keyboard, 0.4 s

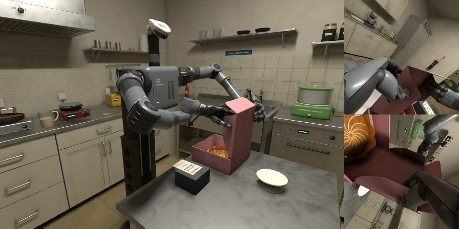R 266 267 780, 53 34 -78, 83 0 56, 0, tips 17 39 123, 24 53 124, 6 52 124, -13 52 120. L 418 253 924, -79 26 -56, -58 -1 81, 36, tips 17 -23 123, 26 -74 124, 6 -76 124, -15 -75 121. Base. Camera 512, 0 26 97, 100 1 0

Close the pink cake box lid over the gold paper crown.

L> a3 s8 q8 x18 thumb -1 1 1 index 0 5 -1 middle 0 5 0 ring 1 7 0
